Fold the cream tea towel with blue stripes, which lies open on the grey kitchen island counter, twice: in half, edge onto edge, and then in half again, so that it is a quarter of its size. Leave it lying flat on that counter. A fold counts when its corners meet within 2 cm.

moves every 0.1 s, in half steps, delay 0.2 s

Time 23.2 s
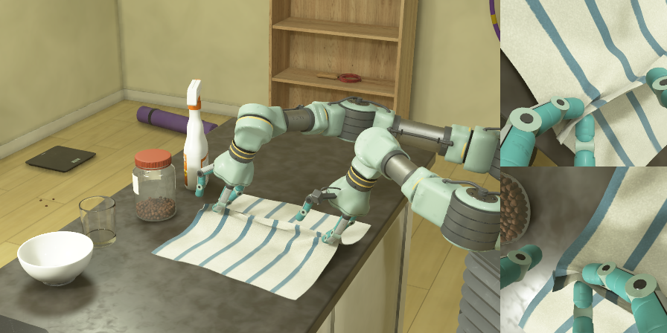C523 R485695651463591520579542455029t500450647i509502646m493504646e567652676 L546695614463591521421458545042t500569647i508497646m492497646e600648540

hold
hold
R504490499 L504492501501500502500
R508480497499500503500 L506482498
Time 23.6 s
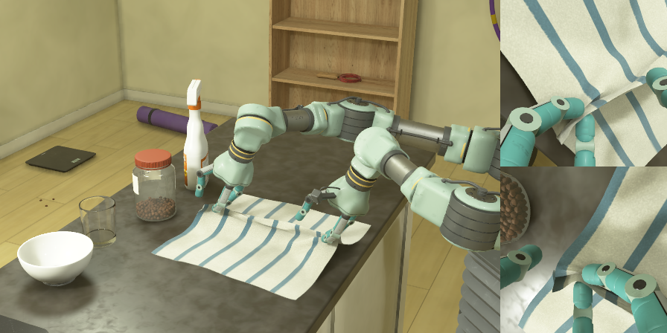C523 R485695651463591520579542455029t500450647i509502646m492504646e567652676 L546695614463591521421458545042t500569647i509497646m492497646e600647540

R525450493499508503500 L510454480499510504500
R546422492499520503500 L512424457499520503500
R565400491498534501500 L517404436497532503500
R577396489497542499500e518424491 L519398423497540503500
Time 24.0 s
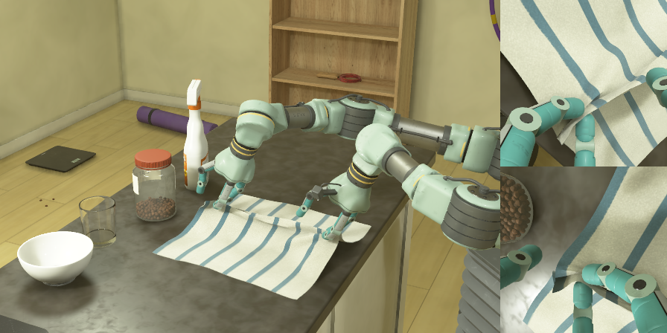C523 R487691651463591521578542453029t500450647i509502646m492504646e567650677 L546691613463590522423457547042t500569647i508497646m492497646e601646539

R585404488497546499500e523420492 L519404419495544504500
R591412486497548499500 L516410415495546504500
R596420484497548499500 L514418414495546504500
R600424483497548497500e532422488 L514422414495546504500
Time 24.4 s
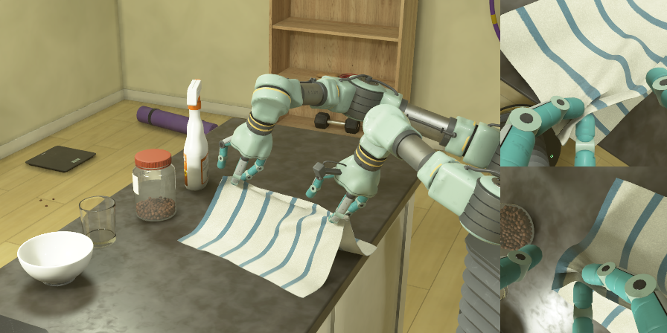C523 R499675649468591527565542437029t500450647i509502646m492504646e570639677 L549676601466590527436457563042t500569647i508497646m492497646e605638528

R603428480497548497500e535420485 L512428415495546504500
R606432476497548497500e539420484 L511432417497546503500
R609442473497548499500e534430483 L509442420497546503500
R610452469497548499500e532442484 L507452425495546504500
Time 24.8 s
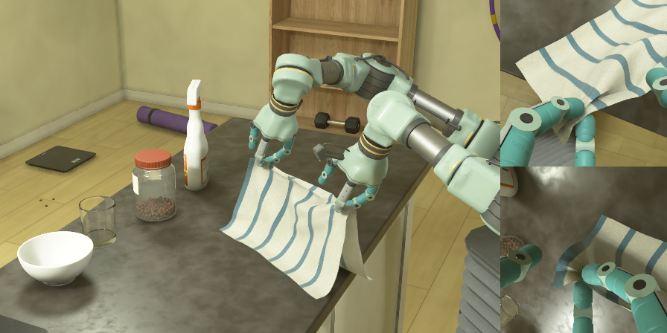C523 R515663647477592533546540421029t500450647i509502646m492504646e576626677 L550664588472590533455458578042t500569647i508497646m492497646e610632519

R613462466497548497500e532444482 L505462430496546506500
R612466464497550497500 L503468433496546506500
R614470461497550497500m504498498e529454481 L504472435495546504500
R614472457497548499500e525460480 L505472437495546504500
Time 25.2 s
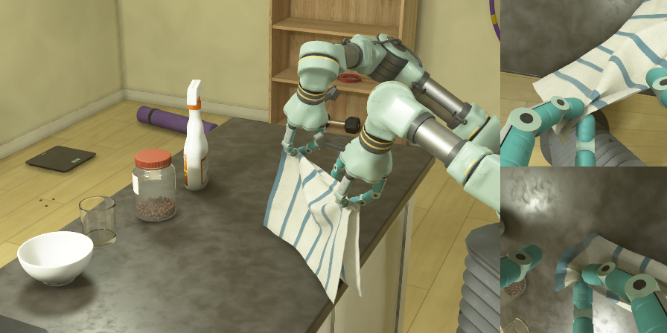C523 R532656642487592536523538411029t500450647i509502646m492504646e582615676 L551656576479590537477458588042t500569647i508497646m492497646e614628513

R615476452497548499500e526462478 L502476442495546504500
R615482448497548499500e523464475 L502482446495546504500
R613486442497548497500e520470472 L502488453495546504500
R612490440497548497500e513478472 L503490456495544504500
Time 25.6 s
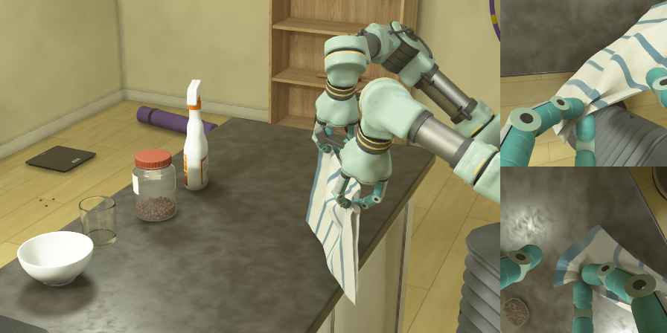C523 R551652635497593537499537407029t500450647i508502646m492504646e587608674 L551652566487591539501461592042t500569647i508497646m492498646e616626512

R606492440497546497500e509484471 L503492463496542506500
R601494444497544499500e501492474 L505494466496540506500
R589496451497538499500e494500479 L504496471495536504500
R575496460497532499500e487508481 L504496475495530504500
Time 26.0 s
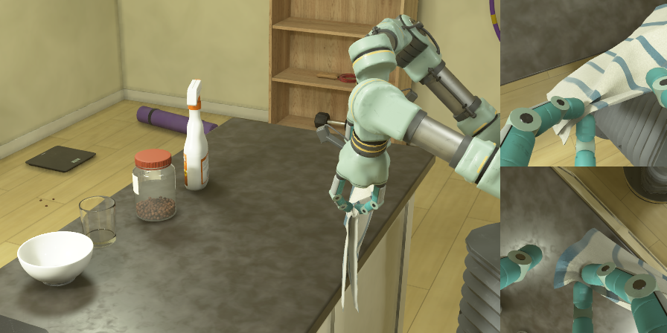C523 R568651625507594534475535410029t500450647i508502646m492504646e590603671 L551651559495592539524463590042t500569647i508497646m492498646e616624514

R557496469497526499500 L503496480496522501500
R541496479499518498500 L503498486498516501500
R527498486499512498500 L504498492498510501500
hold
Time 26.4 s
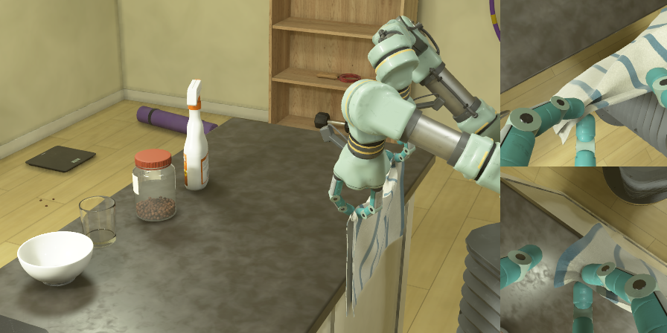C523 R580651619513594532459534415029t500450647i508502646m492504646e589603668 L551651555499593538539465585042t500569647i508497646m492498646e616622517

R508498497
hold
hold
hold
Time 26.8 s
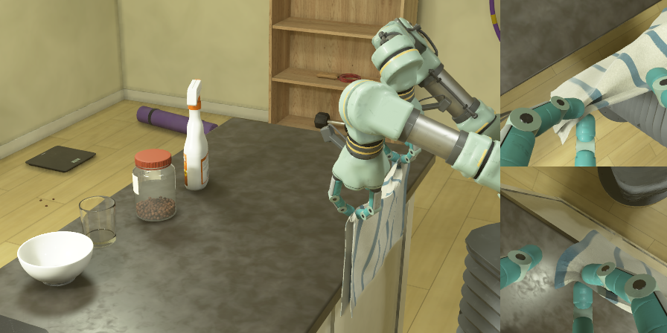C523 R582651617515594531457534417029t500450647i508502646m492504646e589604667 L551651554501593537542466584042t500569647i508497646m492498646e616622519

hold
hold
hold
hold
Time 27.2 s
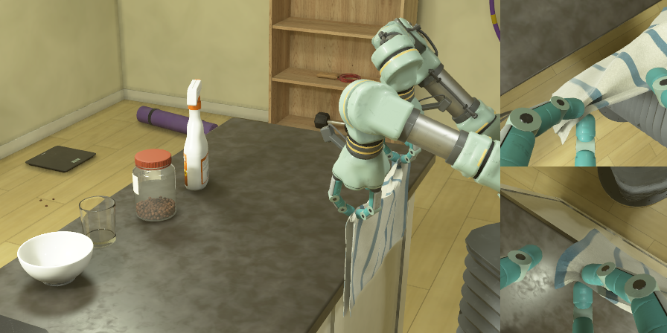C523 R582651617515594531457534417029t500450647i508502646m492504646e588604667 L551651554500593537542466584042t500569647i508497646m492498646e616622519

hold
hold
hold
hold
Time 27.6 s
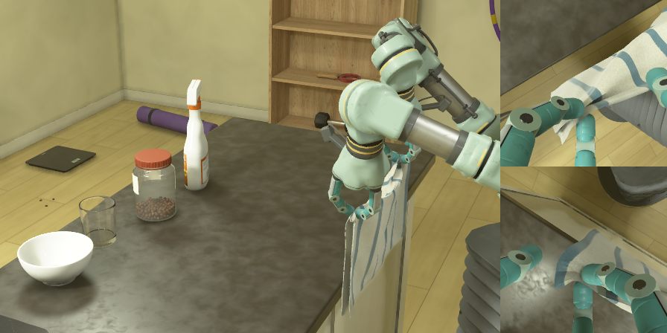C523 R582651617515594531457534417029t500450647i508502646m492504646e588604667 L551651554500593537542466584042t500569647i508497646m492498646e616622519

hold
hold
hold
R489504506 L495506508500498506500
R475512513 L480514516500496513500
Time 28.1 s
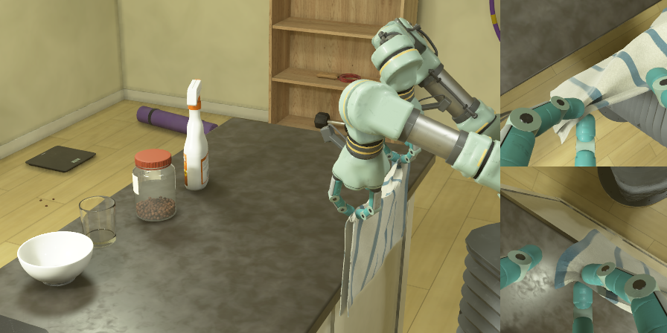C523 R582651617515594531457534417029t500450647i508502646m492504646e588604667 L551651554500593537542466584042t500569647i508497646m492498646e616622519

R453524523 L462526524501492521500
R439532531 L445534530499490528500
R428540537 L434540536500488534500
R423544541 L430544540500488536500
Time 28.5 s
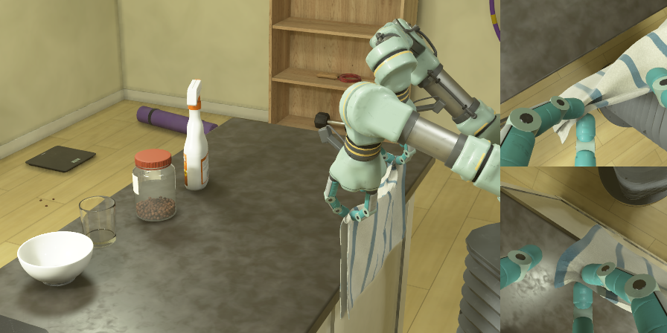C523 R579652619515594531457534417029t500450647i508502646m492504646e588605669 L548653556495593537542468585042t500569647i508497646m492498646e615624518

R422546543 L428546543500486536500
R421550541 L428548543500488536500
R425554540 L430552540500488534500
R426558537 L433556537500490530500
